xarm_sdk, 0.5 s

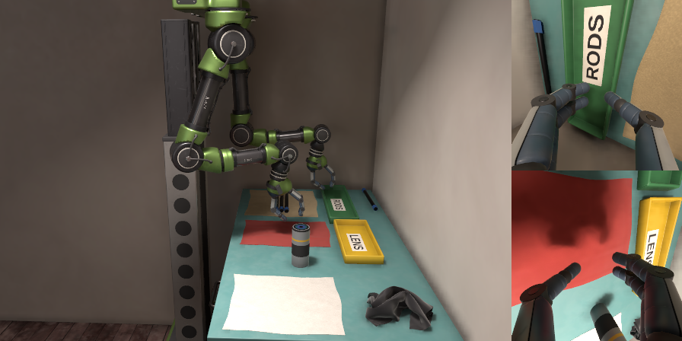R 291 -157 887, 41 0 -91, 91 0 41, 45, tips 0 -32 145, 12 30 146, -12 30 147. L 455 217 876, 42 0 -91, -91 0 -42, 21, tips 0 20 145, 12 -19 146, -12 -19 146. Base. Camera 241 -1634 1491, -5 96 -28, 100 5 -1
right.set_servo_cartesian([291.1, -156.7, 887.3, 155.8, 0.0, 90.2])
right.set_gripper_position(304)
right.move_thumb(0.0, -31.8, 145.4)
right.move_index(11.5, 30.4, 146.4)
right.move_middle(-11.5, 30.4, 146.8)
left.set_servo_cartesian([454.8, 217.1, 876.2, -155.0, 0.0, -90.0])
left.set_gripper_position(144)
left.move_thumb(0.0, 19.6, 145.0)
left.move_index(11.5, -18.5, 146.5)
left.move_middle(-11.5, -19.0, 146.3)
base.move(0.0, 0.0, 0.0)

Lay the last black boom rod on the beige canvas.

right.set_servo_cartesian([291.4, -156.7, 887.1, 155.8, -0.1, 90.2])
right.move_thumb(0.0, -32.2, 145.4)
right.move_index(11.5, 30.5, 146.3)
right.move_middle(-11.5, 30.5, 146.4)
left.set_servo_cartesian([578.5, 229.5, 874.5, -157.3, 0.0, -89.6])
left.set_gripper_position(145)
left.move_thumb(0.0, 19.2, 145.0)
left.move_index(11.5, -18.0, 146.4)
left.move_middle(-11.5, -19.1, 146.3)
base.move(-0.1, -0.1, 0.0)
